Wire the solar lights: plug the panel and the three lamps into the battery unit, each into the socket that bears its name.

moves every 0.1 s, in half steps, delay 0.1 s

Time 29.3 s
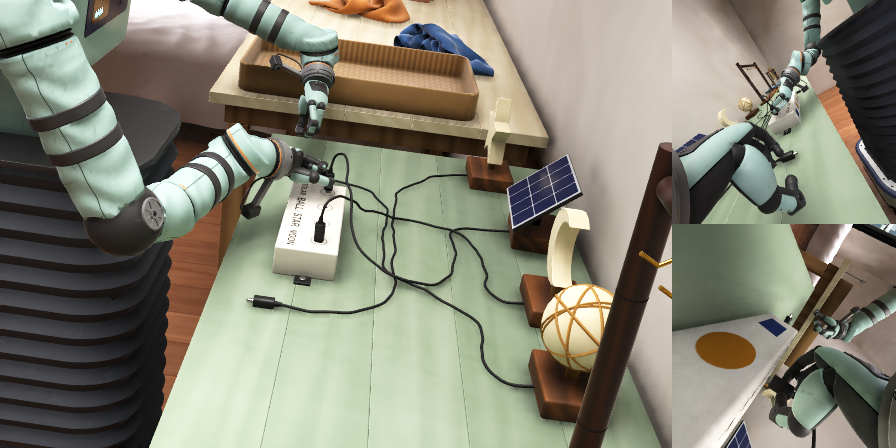C525 R517634576594532509490503599005t513527590i515551592m505538553e452615482 L503638632483593468470526592017t513481591i514440591m505463562e439577669

R499486496
R498484498t500499499
R496484499
R496486497t502504499i500497498m500499509
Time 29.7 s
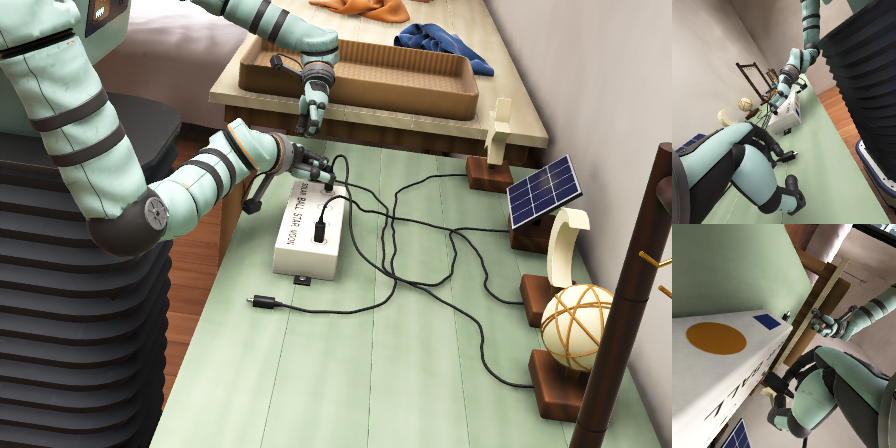C525 R517632576594532509490503599006t513525589i515551591m505538553e452614481 L503638632483593468470526592017t513481591i514440591m505463562e438577669

R498488498t503510497i501492496m500499507
R500490498t503512496i502490495m500500503
R498492498t502509496i502492496m500500497
R498492498t501509496m500500497
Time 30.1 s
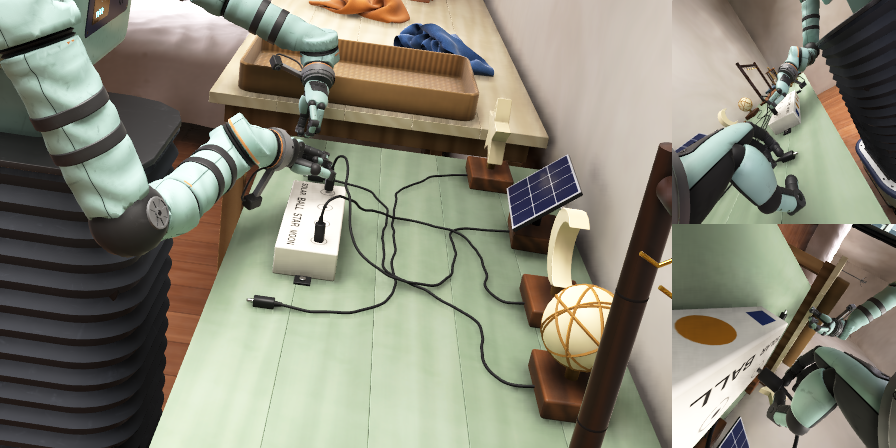C525 R517630576594532509490503599002t515528590i516550591m505537557e453614481 L503638632483593468470526592017t513481591i514440591m505463562e438577669

Rt500511494i501489494m500500497
R498500498t500506498i500494498m500500498
R496504499t500506498m500500498
R496508499t501507498i501494499m500501498
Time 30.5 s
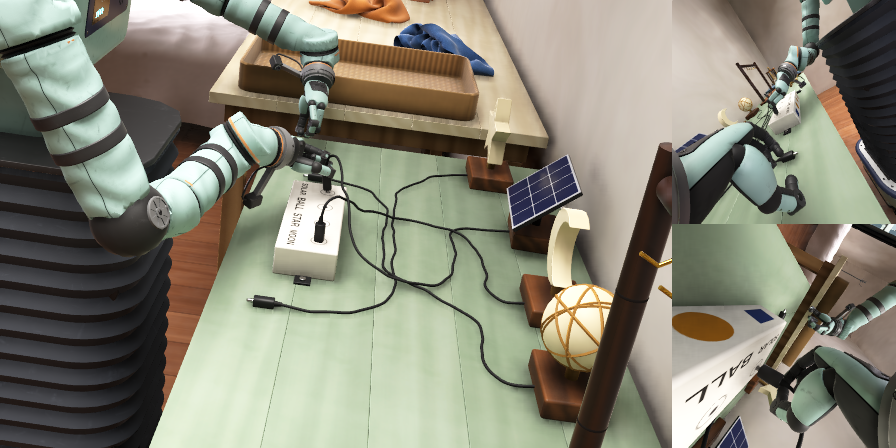C525 R517630576594532509490503599000t515534588i516544588m506537554e453614481 L503638632483593468470526592017t513481591i514440591m505463562e438577669

R498512498t502510496i502492497
R499518496t502512494i502489495
R501522494t503514491i503487492
R500498498500500500500t504516490i504485490
